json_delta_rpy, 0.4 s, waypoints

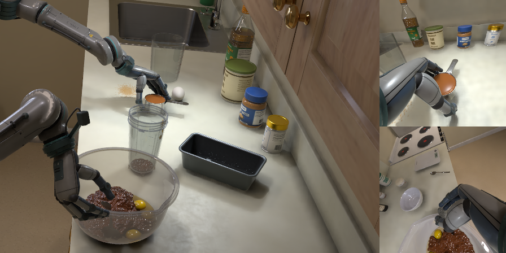R 496 -387 161, 81 2 -59, -34 -80 -49, 24, tips 15 28 122, 21 67 123, 4 67 123, -12 67 119, -28 69 107. L 695 299 34, 32 -41 -85, -85 -53 -7, 88, tips 15 4 122, 21 -99 121, 4 -99 123, -12 -100 120, -28 -98 101. Camera 393 -1357 916, 22 84 -49, 98 -17 14

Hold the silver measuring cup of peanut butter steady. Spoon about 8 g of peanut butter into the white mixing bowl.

{"right": {"position": {"x": -0.3, "y": 0.1, "z": 0.6}, "grip": 0.16, "thumb": {"thumb_x": 0.0, "thumb_y": 4.9, "thumb_z": 0.0}, "index": {"index_x": 0.0, "index_y": -2.9, "index_z": 0.0}, "middle": {"middle_x": 0.0, "middle_y": -5.0, "middle_z": 0.0}, "ring": {"ring_x": 0.0, "ring_y": -5.0, "ring_z": 0.0}, "little": {"little_x": 0.0, "little_y": -7.0, "little_z": 0.0}}, "left": {"position": {"x": -0.2, "y": 0.1, "z": -0.2}, "grip": 0.69, "thumb": {"thumb_x": 0.0, "thumb_y": -13.0, "thumb_z": 0.0}, "index": {"index_x": 0.0, "index_y": 11.0, "index_z": 2.0}, "middle": {"middle_x": 0.0, "middle_y": 12.0, "middle_z": 0.0}, "ring": {"ring_x": 0.0, "ring_y": 12.0, "ring_z": 0.0}, "little": {"little_x": 0.0, "little_y": 8.2, "little_z": 3.1}}}
